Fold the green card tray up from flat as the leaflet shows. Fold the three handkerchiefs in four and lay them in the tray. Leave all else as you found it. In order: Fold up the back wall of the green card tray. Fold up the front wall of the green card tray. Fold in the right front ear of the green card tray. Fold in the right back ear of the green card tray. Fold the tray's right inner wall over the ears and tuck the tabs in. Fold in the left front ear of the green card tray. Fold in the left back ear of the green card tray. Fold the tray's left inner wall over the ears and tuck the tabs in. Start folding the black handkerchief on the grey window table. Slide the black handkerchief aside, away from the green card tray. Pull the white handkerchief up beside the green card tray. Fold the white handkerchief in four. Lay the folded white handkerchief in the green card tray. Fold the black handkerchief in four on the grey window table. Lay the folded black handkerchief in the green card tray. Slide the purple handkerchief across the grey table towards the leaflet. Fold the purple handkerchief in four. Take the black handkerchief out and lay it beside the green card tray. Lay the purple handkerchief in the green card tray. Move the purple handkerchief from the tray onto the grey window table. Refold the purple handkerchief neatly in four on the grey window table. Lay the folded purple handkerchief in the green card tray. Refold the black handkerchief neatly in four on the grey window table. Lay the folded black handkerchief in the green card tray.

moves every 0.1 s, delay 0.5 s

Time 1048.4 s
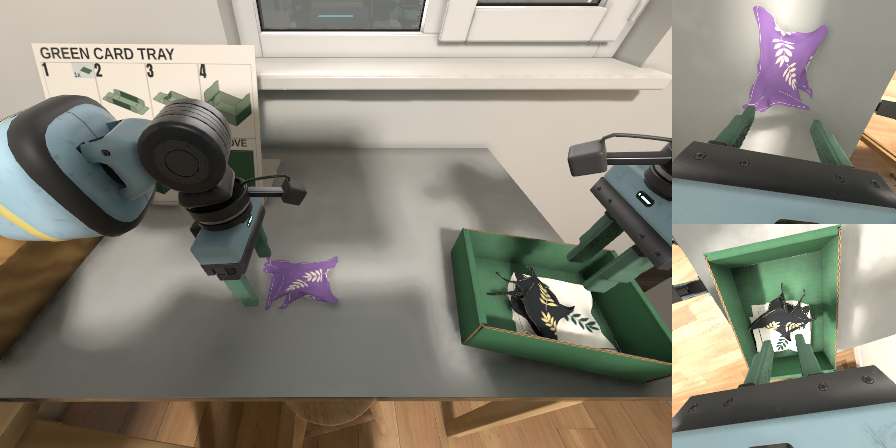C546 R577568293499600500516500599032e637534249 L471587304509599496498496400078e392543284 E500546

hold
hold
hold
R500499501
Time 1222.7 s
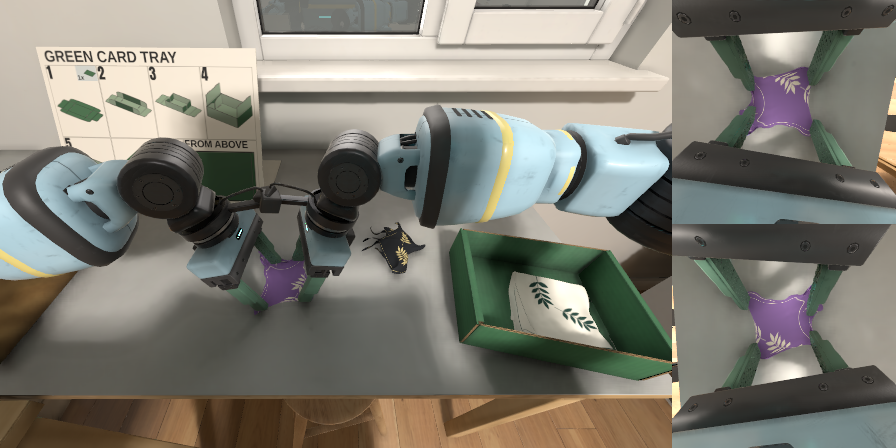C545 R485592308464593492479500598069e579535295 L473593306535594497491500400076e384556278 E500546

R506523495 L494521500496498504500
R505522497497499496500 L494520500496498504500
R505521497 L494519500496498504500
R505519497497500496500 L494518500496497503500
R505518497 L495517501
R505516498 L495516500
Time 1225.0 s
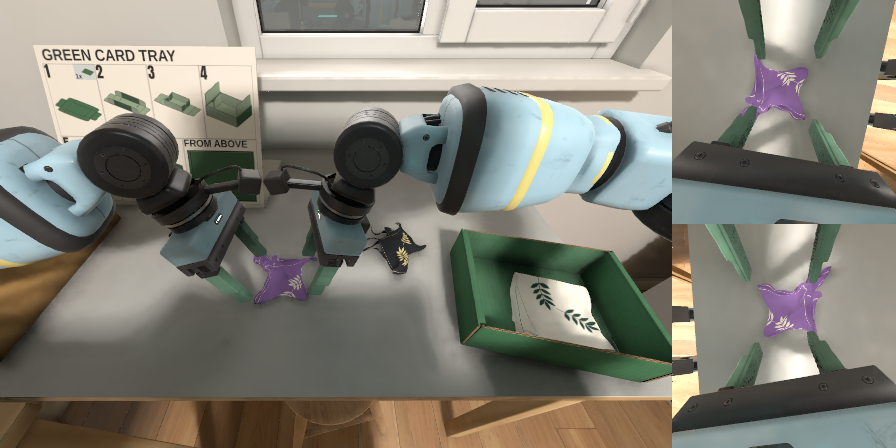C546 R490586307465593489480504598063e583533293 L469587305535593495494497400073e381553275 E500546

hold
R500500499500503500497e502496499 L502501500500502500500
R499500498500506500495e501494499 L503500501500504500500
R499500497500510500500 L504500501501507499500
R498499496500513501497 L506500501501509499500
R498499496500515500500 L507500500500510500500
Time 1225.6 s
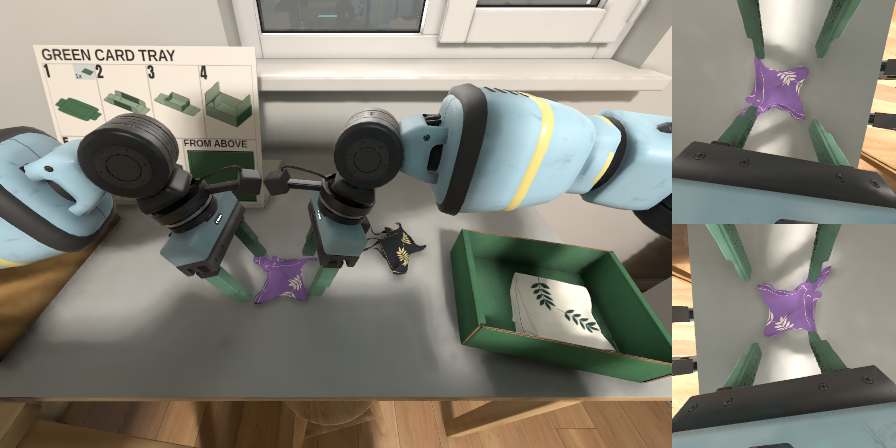C546 R490586306465593489480504598066e583533292 L468587305535593495494496400073e381553275 E500546

R498500497500515500496 L507499501501510500503
R497500496500514500500e500488498 L506499501501510500500
R498499496501514500500e499487499 L506500501500510500500
R498499496501515500500 L506500501500510500500
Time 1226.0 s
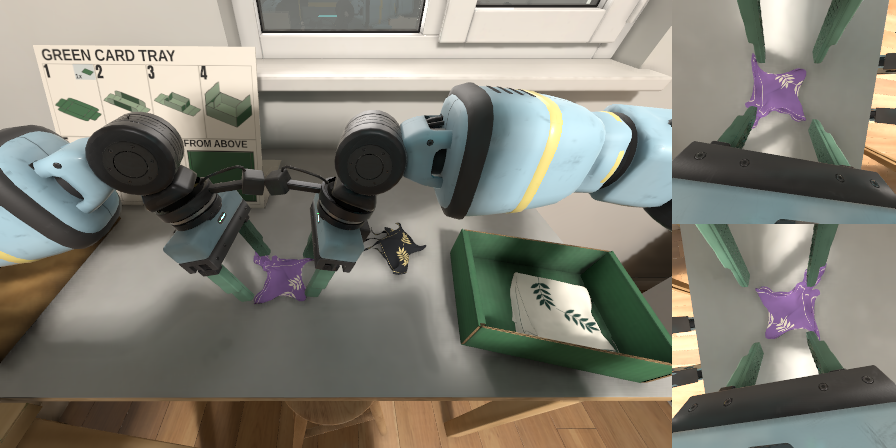C546 R489586305464593493491504600058e584531292 L470587305535593493486497401073e383553276 E500546

R498500496500515500494 L506501500501510500500
R498498496500515500500 L506500501501510499500e507497505
R498499496500515500497 L507502501500510499500
R498499496500515501500 L506503501500510499500
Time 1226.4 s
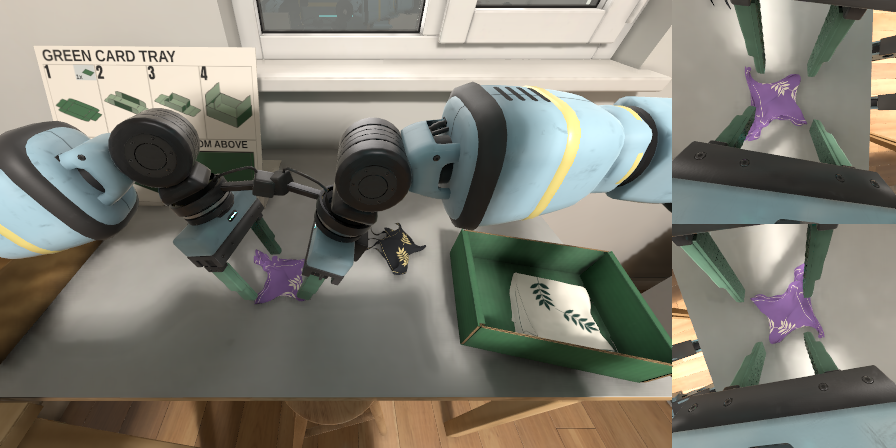C546 R488586304463593502513503599054e584528291 L473587306534593488472498404076e386554279 E500546

R499499496500515501497 L506504500500510500503
R499500496500514500500e493491499 L506505500500509500500
R498501496500514500495e490490499 L506506500500509499500
R497502497500514500500 L505507500500510499500
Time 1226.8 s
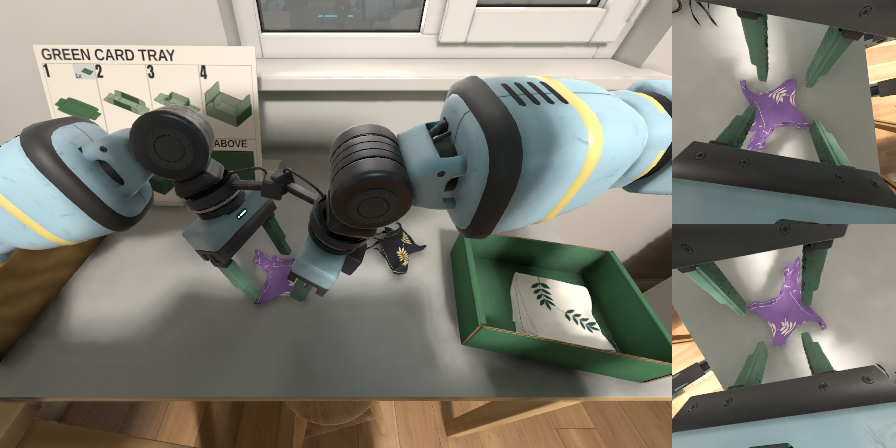C546 R488585302465593509532503595048e583523291 L475586306532593484459499409076e390554282 E500546

R497504499501512501493 L505507501500509500500
R496507501502507502500 L504508501
R495510503502502502500 L502509500500501500500
L500506500
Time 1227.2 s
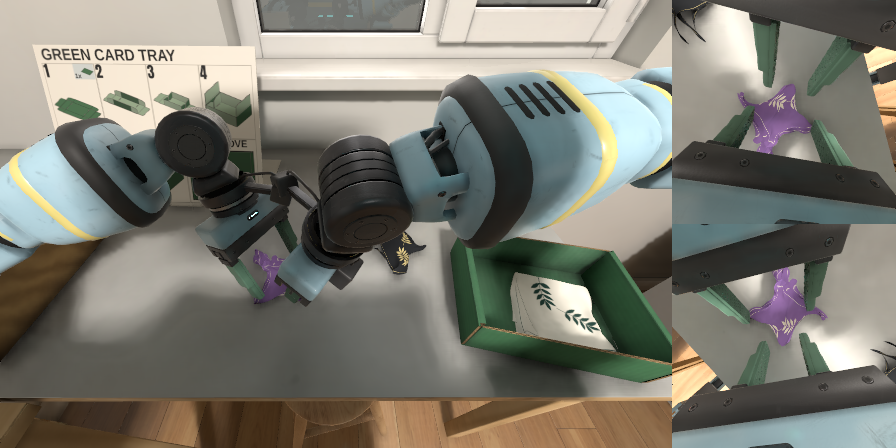C546 R487585300468593518555503584038e581519290 L478588306530593479444499417079e394554284 E500546

hold
R500500500 L500500500
hold
hold
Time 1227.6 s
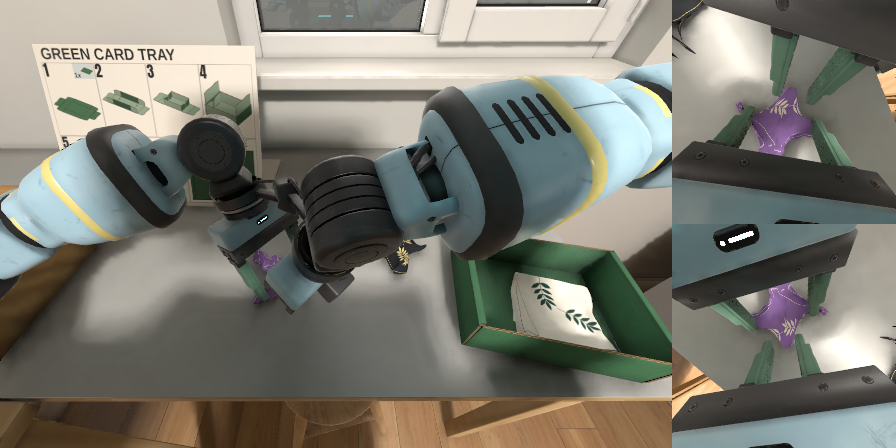C546 R485587300469592524566503575030e577518291 L480591306528593476436499423079e397556286 E500546

L500501500
L500504500
L500506500
L499509500
L499511500
L499514500
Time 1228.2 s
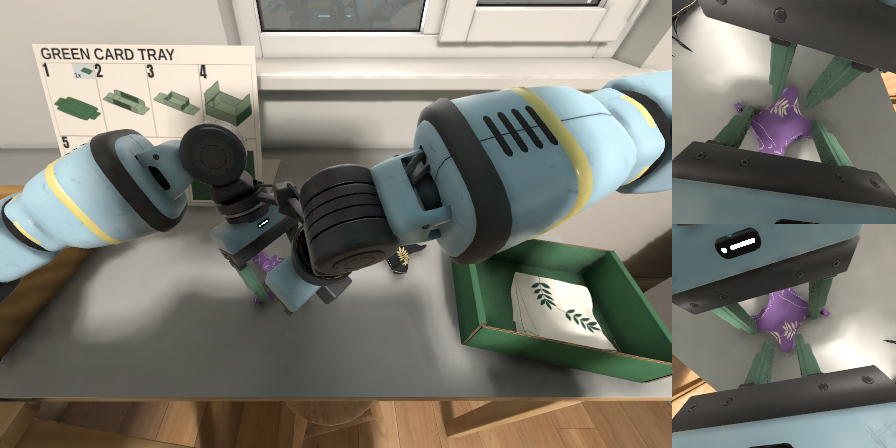C546 R485588300469592525566502575030e577519291 L480592306528593476436499423079e397557285 E500546

L499517500
L499518500
L499519500
hold
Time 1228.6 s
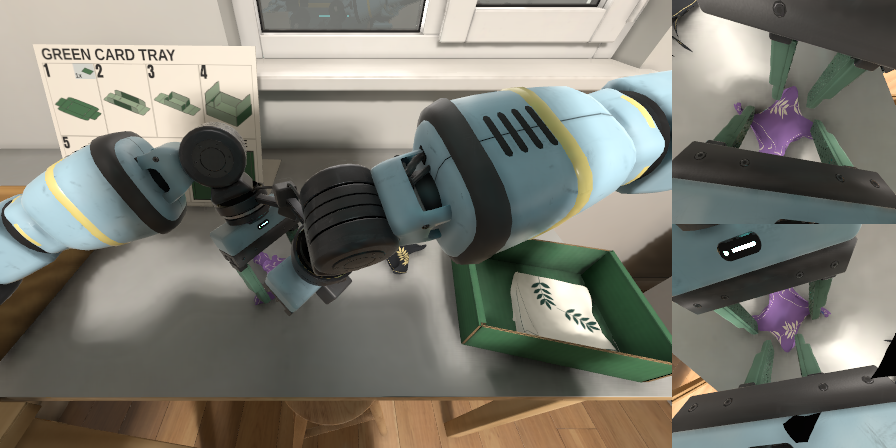C546 R485588301469592525566502575030e577519291 L480593306529593477436500423079e396557285 E500546

hold
R500507502 L499520500
R500512502
R500510501
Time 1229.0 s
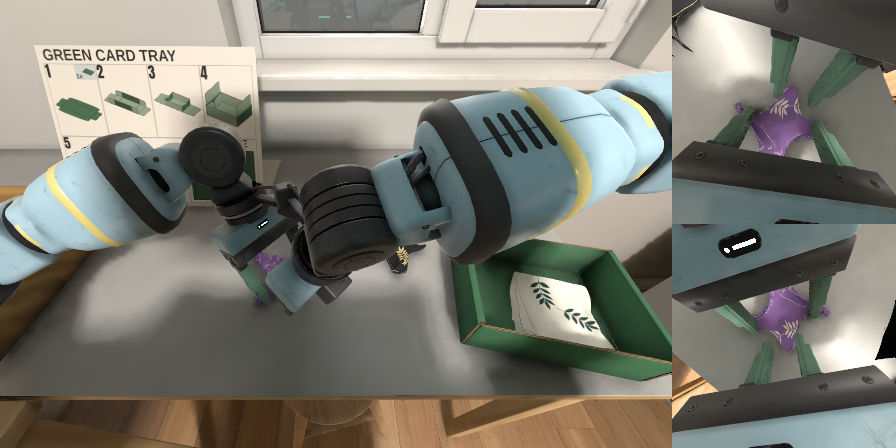C545 R485588301469592525566502575030e577519292 L480593307530593476436501423079e396558286 E500546

hold
L499521500
hold
hold
hold
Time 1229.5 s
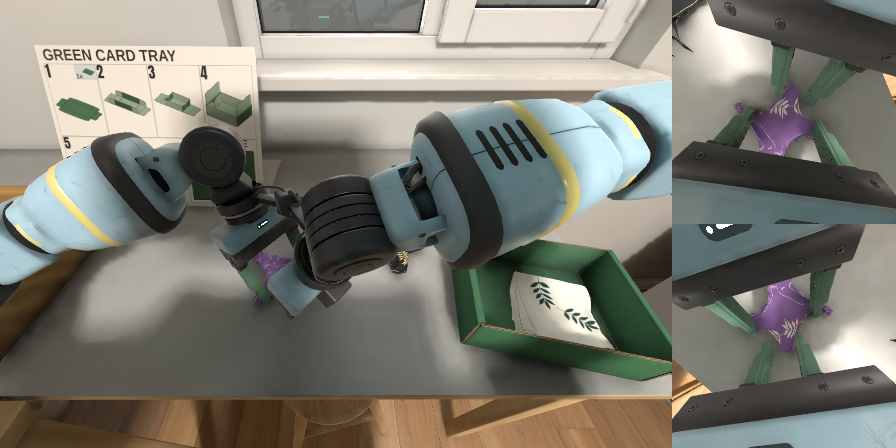C545 R485591301469592525566502575030e576521292 L480593307530593476436501423079e396558286 E500546

R499501504
R499501505
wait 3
R500502502
hold
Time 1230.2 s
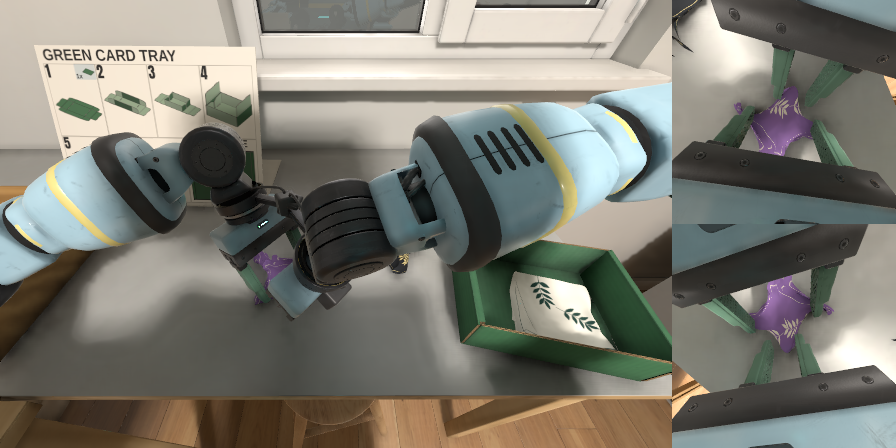C545 R485591301469592525566502575030e576521292 L480593307530592476436501423079e396558286 E500546

R500503502
R499503502500500500496
R499503502
R500503502
R500503502
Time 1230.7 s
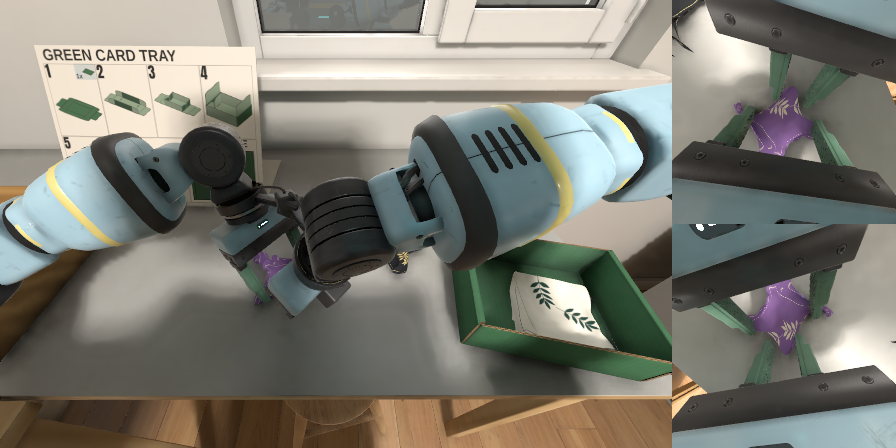C545 R485592301469592525566502575030e576522293 L480593307530592476436501423079e396558286 E500546

R500503502499500500496
R500504502
R499503501499500500495
hold
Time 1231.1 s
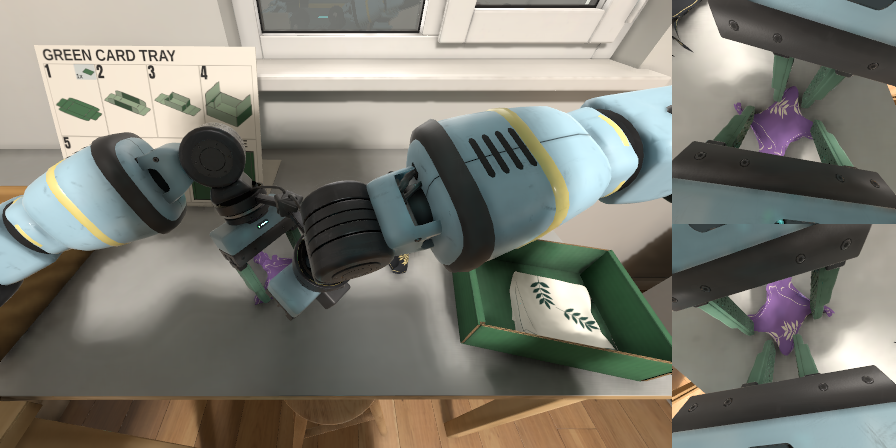C545 R485592301469592525566502575026e576522293 L480593307530592476436501423079e396558286 E500546

R499503501500500500495
hold
R499503501499500500496
hold
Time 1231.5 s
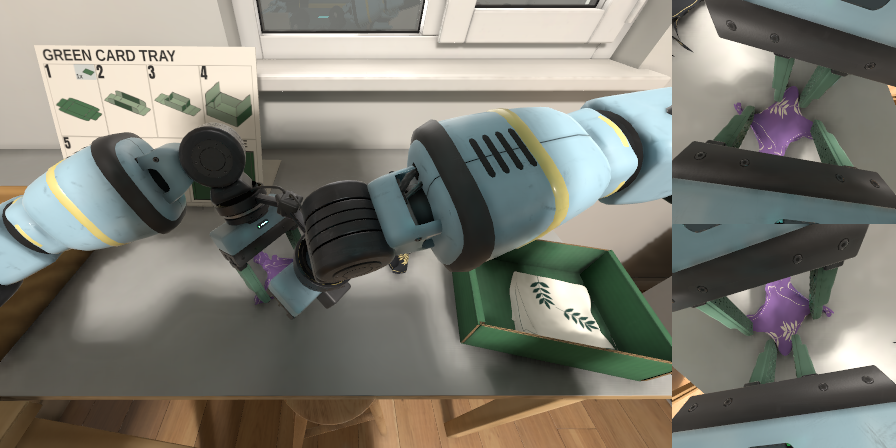C545 R485592302469592525566502575018e576522293 L480593307530593476436501423079e396558286 E500546

R498502500499500501497
hold
R499503501499500500495
hold
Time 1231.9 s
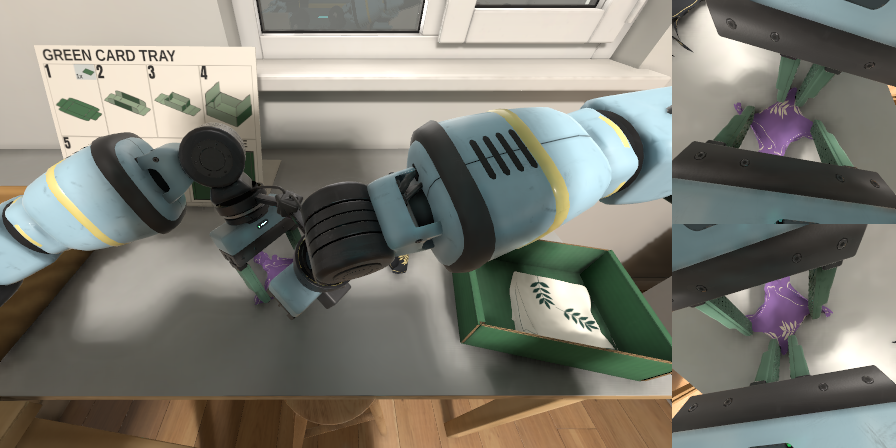C545 R485592302469592526566501575010e576522293 L480593307530593476436501423079e396558286 E500546

hold
hold
hold
hold
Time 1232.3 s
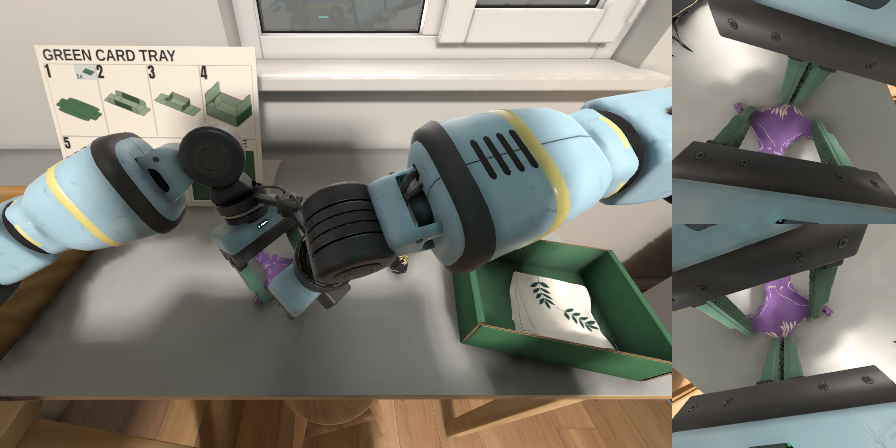C545 R485592301468591525566502575002e576522293 L480593307530593476436501423079e396558286 E500546

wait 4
R500502501
R501501500
R502500499499500499500
R503498499
R503498498499499499500
R503499498498500499500
R504500498498500499500
R504501498498500499500
R504501498498500498500
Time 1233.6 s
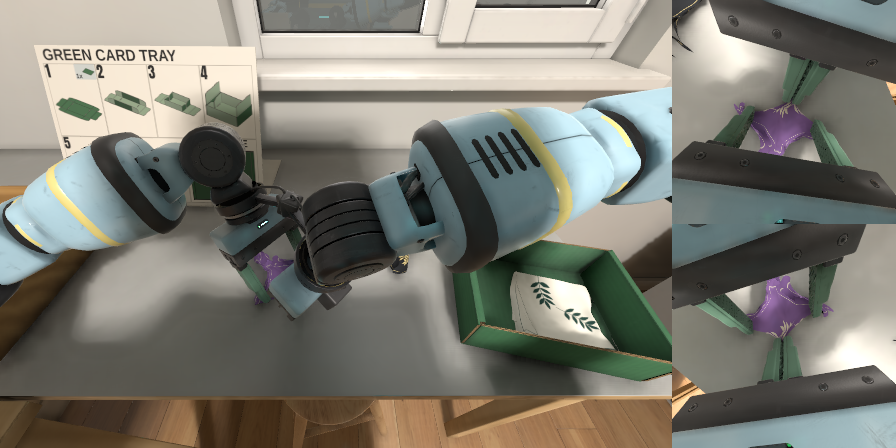C545 R485592301469592525567502575002e576522293 L480593307530592476436501423079e396558286 E500546

R505501497
R505501498
R504501498498500499500
hold
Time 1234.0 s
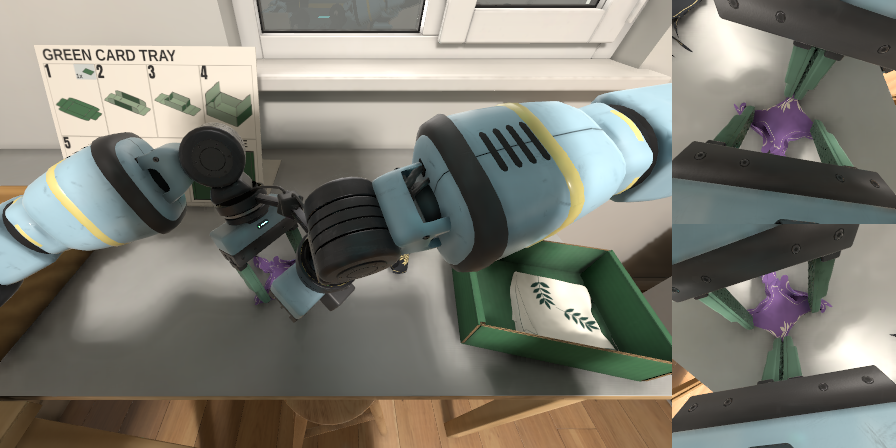C545 R486591300470592524566502575002e577521292 L480593307530592476436501423079e397558286 E500546

hold
hold
R501502500
R500502501
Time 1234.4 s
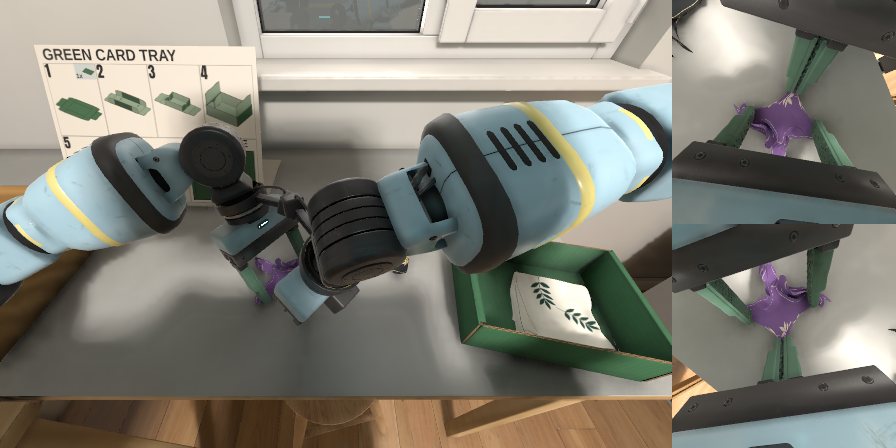C545 R488591299471593523566502575002e578521292 L480593307530592476436501423079e397558286 E500546

R499501502500500500500
R498501503
R497501504500500500500
R497501505501500501500
R497501504
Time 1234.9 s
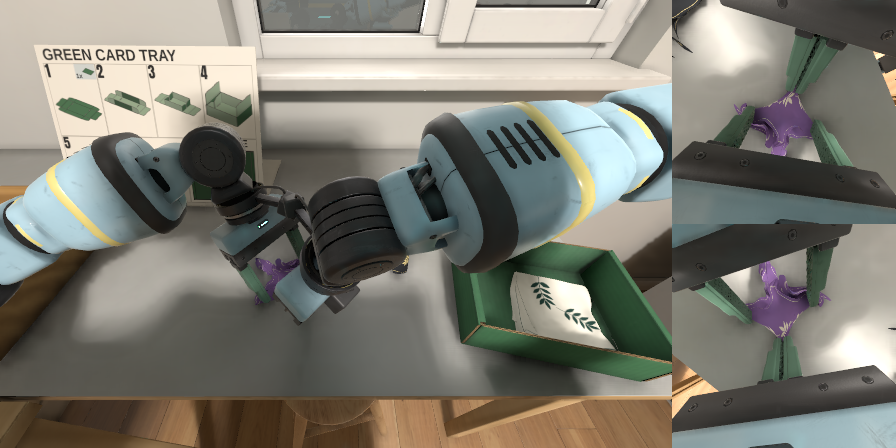C545 R488591298471593522566503575002e578521292 L480593307530592476436501423079e397558286 E500546

R498501504
hold
hold
hold
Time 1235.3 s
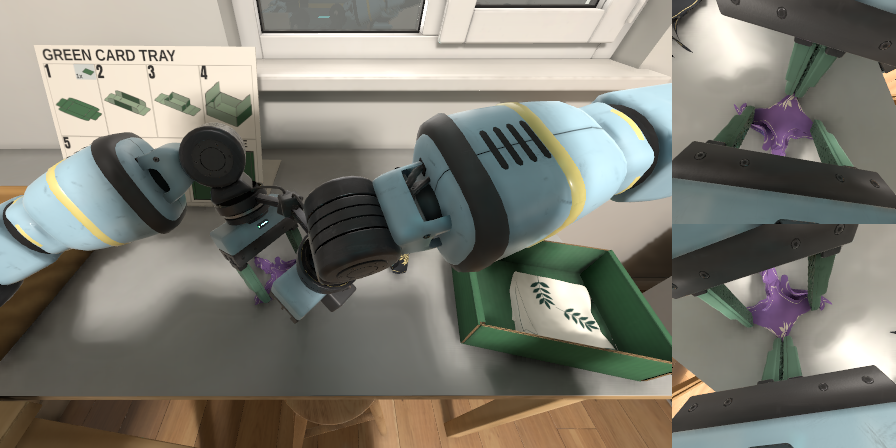C545 R487591299471593523566502575002e577521292 L480593307530592476436501423079e396558286 E500546

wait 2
L498520500
L498519500
L497518500
L497516501
L498515501
L498514500
L498513500
L498512500
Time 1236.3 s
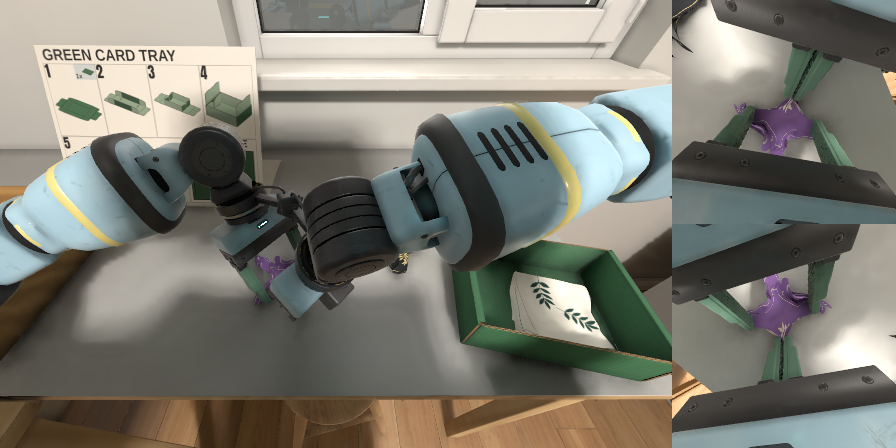C545 R486591300470592524566502575002e577522292 L480593307530592476436501423079e396558285 E500546

L498510500
L498509501
L498506500
L498503500
L498497500
L498491501499500501500
L495483503
L490479505
L484477508
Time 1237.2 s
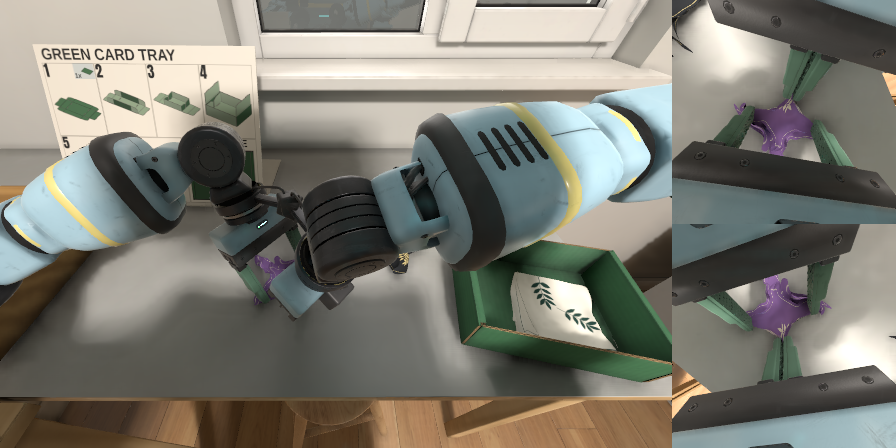C546 R486591300470592524566502575002e577522292 L480592306529593476436500423079e396558285 E500546

L481479509e492486497
L487487506
L495496502
hold
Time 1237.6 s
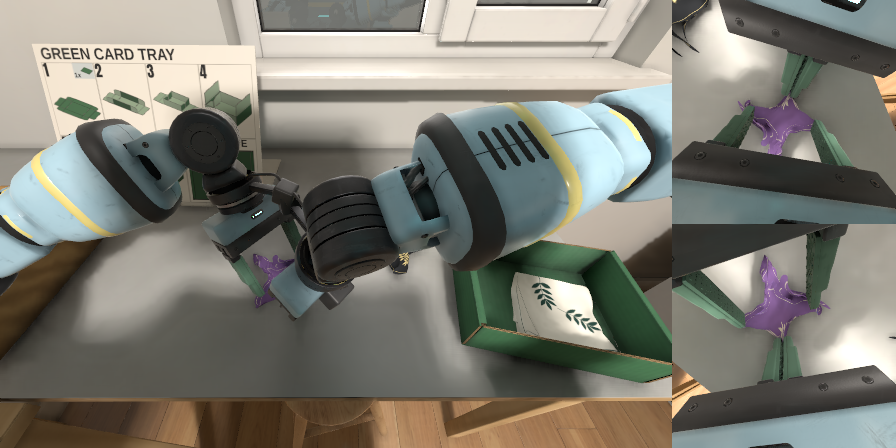C546 R486591300470592524566503575002e577521292 L478587307528593476436499423079e396556285 E500546

hold
R500495499 L497498501
R501489498 L494494503
R503483498499501499500 L490490505501500501500
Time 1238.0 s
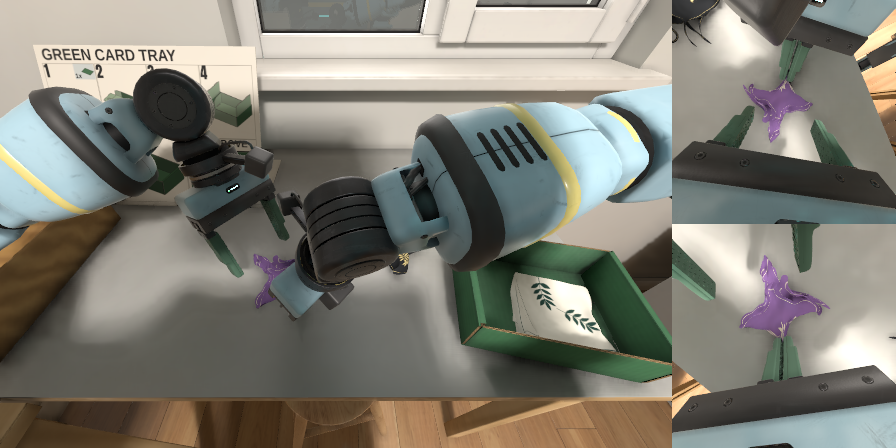C546 R486592300470592524566502575002e577522292 L472580310528593476436499423079e394551284 E500546

R504478498e504486495 L486488506
R503472500499501499500e504483494 L483484507
R504480498e503488495 L486489504501500501500
R504478500499500499500e504486494 L487490506501499502500
R504477500499500499500e504489495 L488491504501498502500
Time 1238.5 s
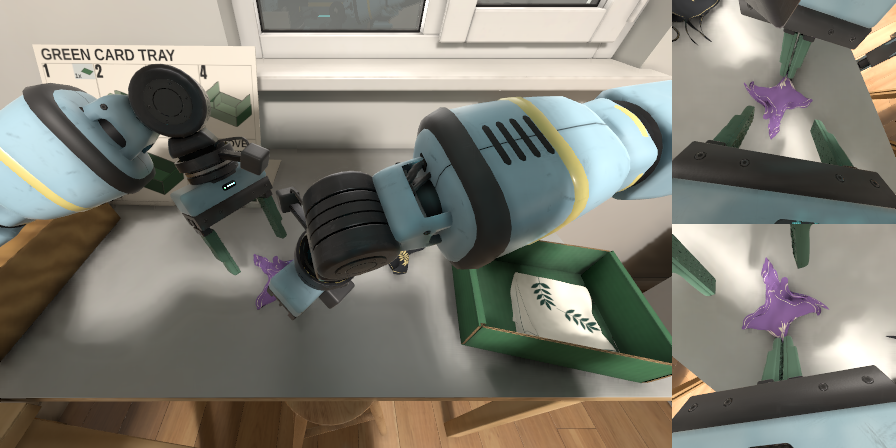C546 R486590300470592524566503575002e577521291 L471580311528593475436499423079e393550284 E500546

R505477501499500498500e504492496 L490493502501494502500
R506477502499500499500e505489494 L491495501501489502497
R507478502499500499500e507490494 L492497500501488502500
R509479502499501499500e507491494 L493497499501488502500
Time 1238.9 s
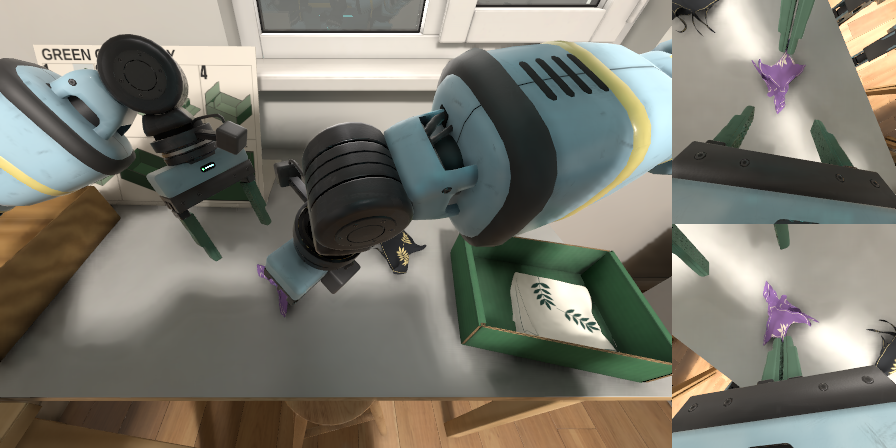C546 R488580299472593522567503574002e579515289 L465574313527593477436499423079e391547283 E500546

R510479502499501499500 L493498499501487502500
R510479502499501499500 L493498499501487502497
R510479502e508499497 L493498498501488502500
R510480502499501499500e508505500 L493497498501488502500
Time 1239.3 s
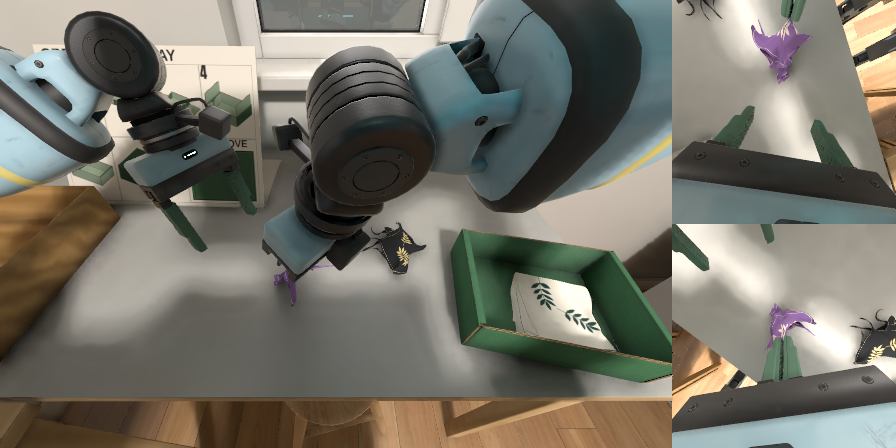C546 R490571299473594521567502574002e581510287 L460571315526594480442499419079e388545281 E500546

R509484503e506504500 L494498499501490502500
R507488502499500499500 L496499500500493502500
L498500500500496501500
R501498500
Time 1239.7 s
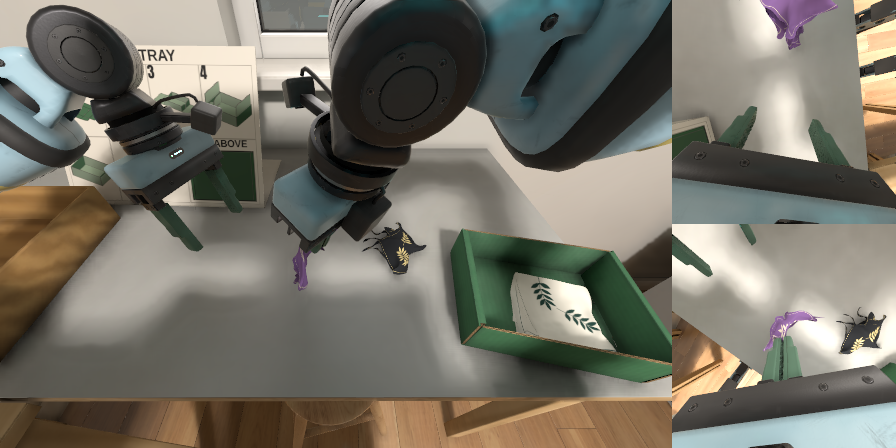C546 R494560300475595520568503573002e585506284 L457570314526596488461499408073e384544278 E500546

hold
hold
hold
hold
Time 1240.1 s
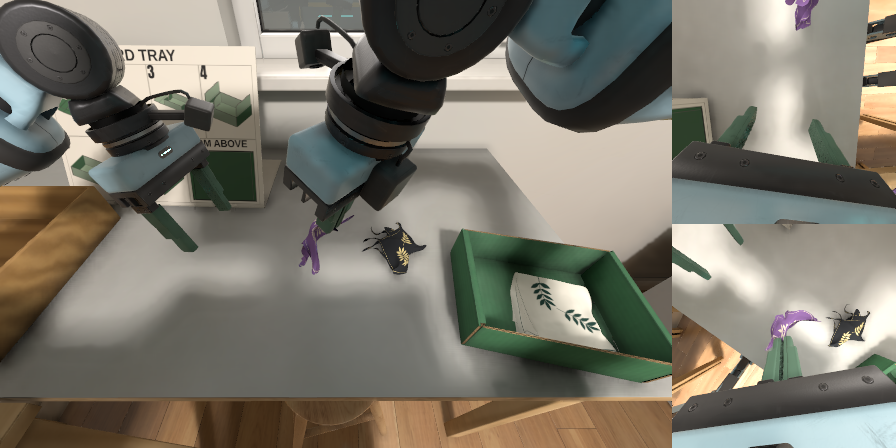C546 R498553301476595518568503573002e587507284 L454569314525597493475499403073e381543276 E500546

R500500499
hold
R500499499
hold
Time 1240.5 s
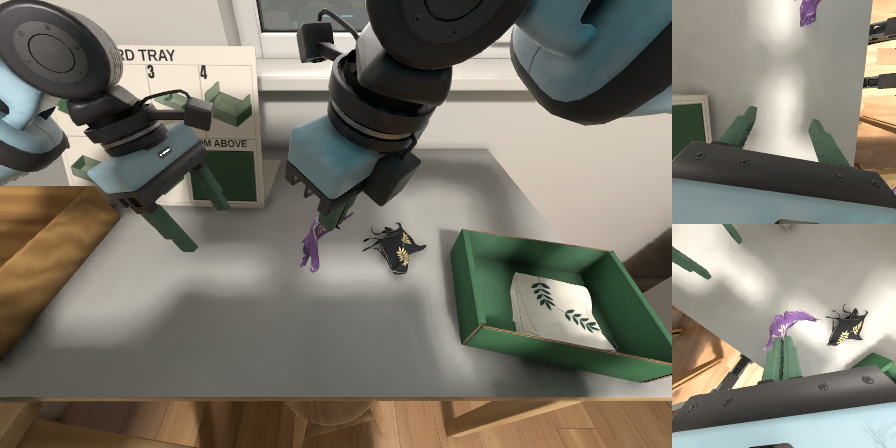C546 R498552301476595518568503573002e588507283 L454569314525597493476499403073e381543276 E500546

hold
hold
hold
hold
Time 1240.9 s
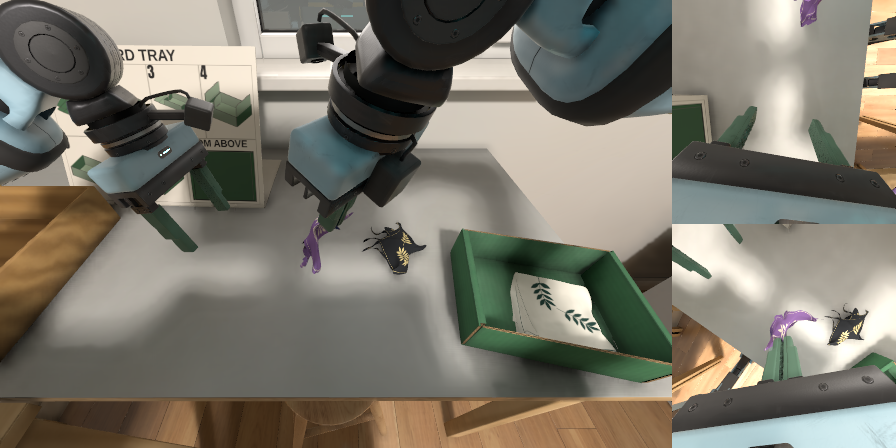C546 R498552300476595518568503573002e588507283 L454569314525597493476499403073e381543276 E500546

R506497500500501500500
R513493500500502500500
R521489500499503499500e515506497
R526486501499503499500e517509497
R529485502499503499500e522504492
R530485501499504499500
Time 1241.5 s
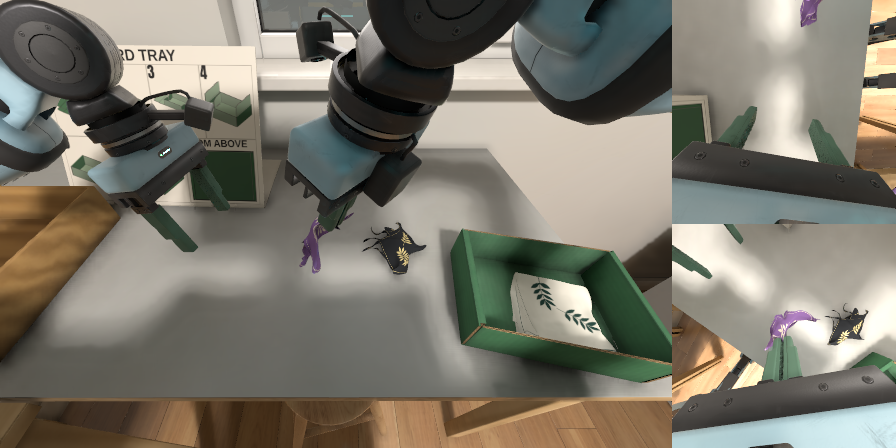C546 R498552300476595518568503573002e588507283 L454569314525597493476499403073e381543276 E500546

R530486500499504498500
R530489501499504498500
R531492501499504499500
R532494501499504500500
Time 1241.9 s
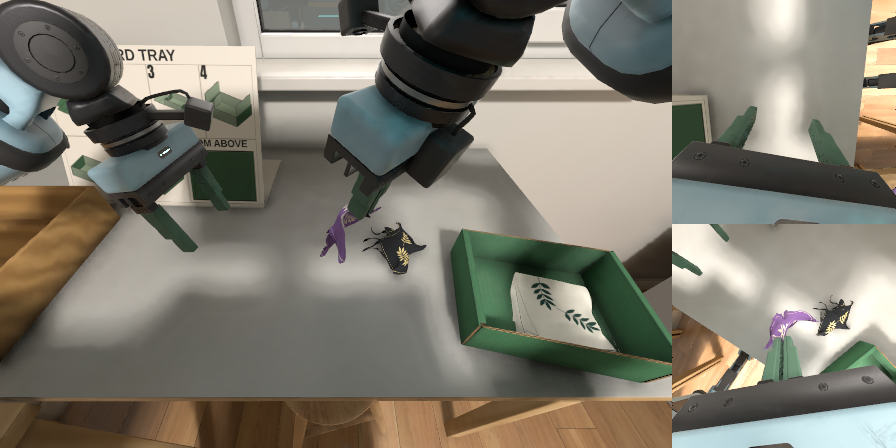C546 R506548300478596519571503570002e594509282 L454569314525597493476499403073e381543276 E500546

R532496500499503500500
R533497500499503499500e523505484
R533498500499504499500e522503482
R533498500500504499500
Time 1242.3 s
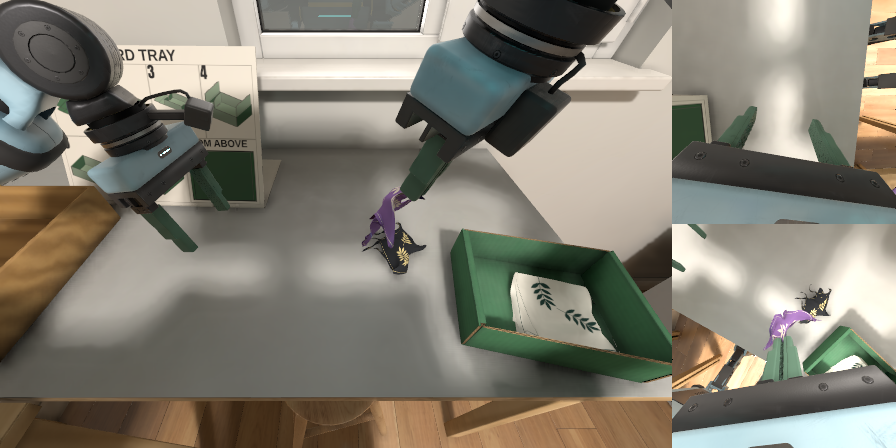C546 R521541301481596519575502566002e603509277 L454569314525597493476499403073e381543276 E500546

R533499500500504499500
R532500501500504500500
R533502500500503500500
R533504500500503500500
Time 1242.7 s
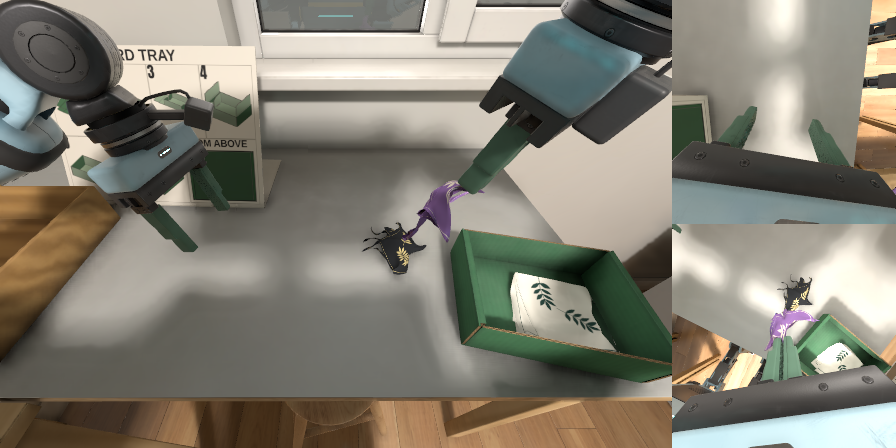C546 R535539301482597518578503562002e614511270 L454569314525597493476499403073e381543276 E500546

R529508500499503499500
R525512500499503499500
R518517500e513511486
R512522500500501500500e511511488
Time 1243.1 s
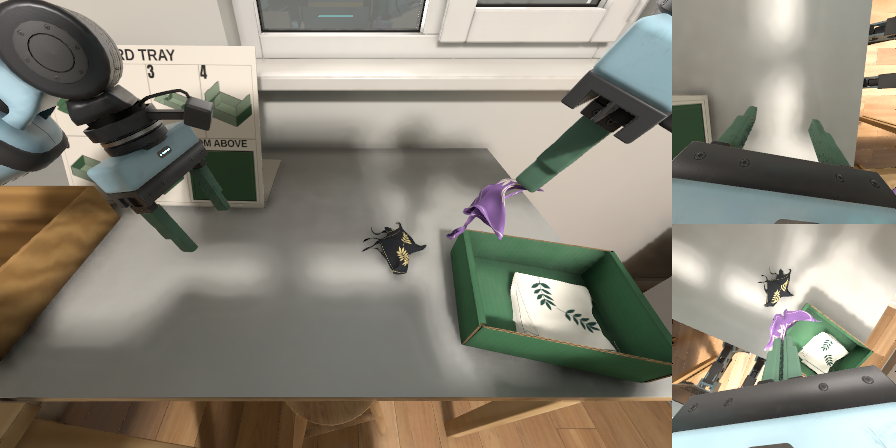C546 R549539301483597519582503557002e623515262 L454569314525597493476499403073e381543276 E500546

R506527500e508510491
R502529500
R500525501
R500519500
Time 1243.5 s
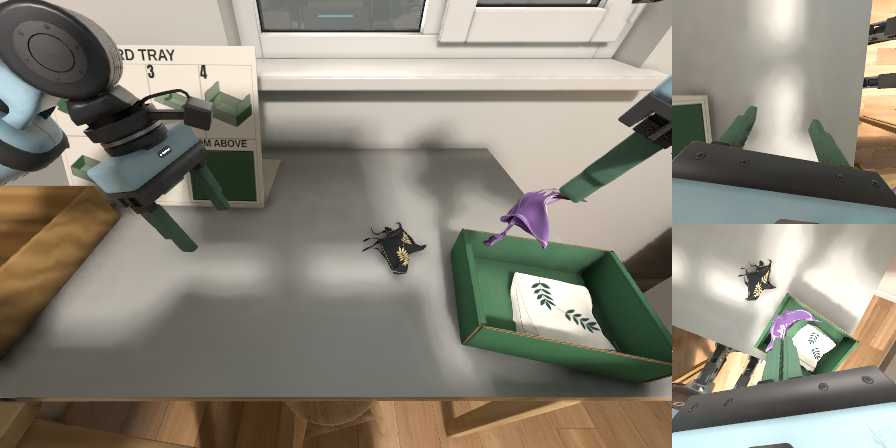C546 R561543301484597519584503554002e630520255 L454569314525597493476499403073e381543276 E500546

R500509500
hold
R500500500
hold
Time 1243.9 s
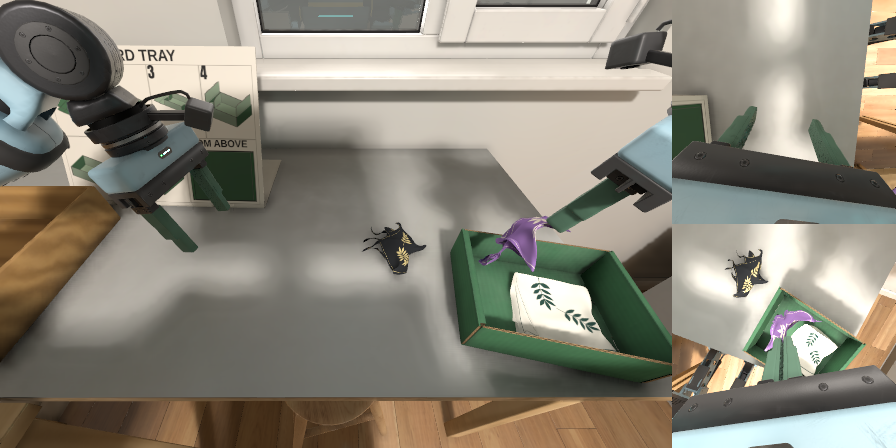C546 R564555301484597519584503554002e634525251 L454569314525597493476499403073e381543276 E500546

hold
hold
hold
hold
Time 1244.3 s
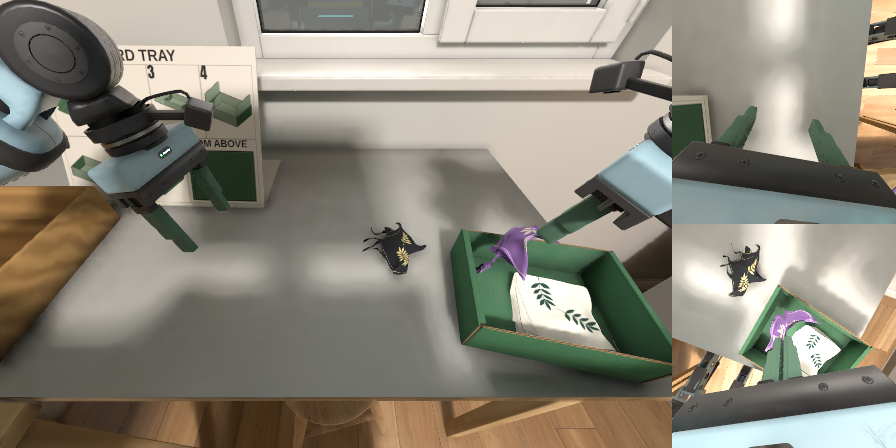C546 R564559301484597519584503554002e635527251 L454569314525597493476499403073e381543276 E500546

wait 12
R500503500
R500507500
R501511499
R503512497
R504512495
R505511494
R507511492
